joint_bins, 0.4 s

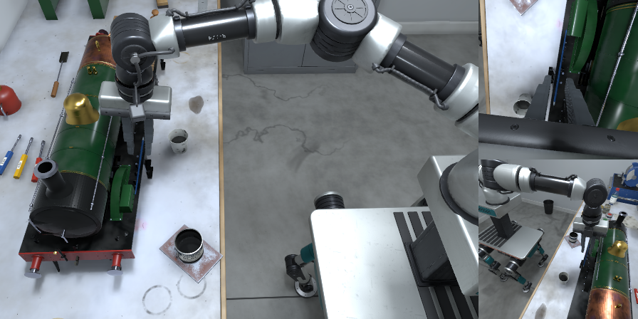R joints 39 75 74 53 110 -79 -80, 700 -162 153, 14 0 -99, 99 1 14, 26. Torso joints 274. Camera 519 381 811, -4 -61 -79, -100 4 2

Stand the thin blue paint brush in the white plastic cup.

110 140 123 93 128 117 112 19 128
